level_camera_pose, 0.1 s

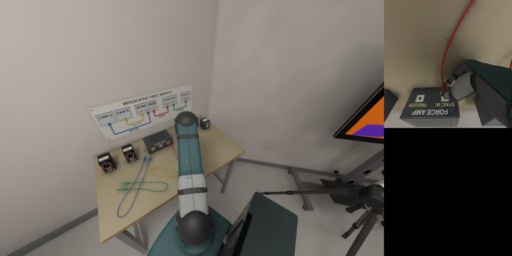R -34 777 787, 14 17 98, -31 94 -12, 2, tips 15 34 124, 16 58 126, 7 45 63. Base. Head -53 39. Camera 817, 0 63 77, 100 0 0
R492694447514517598469594488002t500500500i500500500m500500500 B500500500 E500500

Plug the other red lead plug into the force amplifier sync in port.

R491695447514517598469594488000t500507498i501491497m500500501
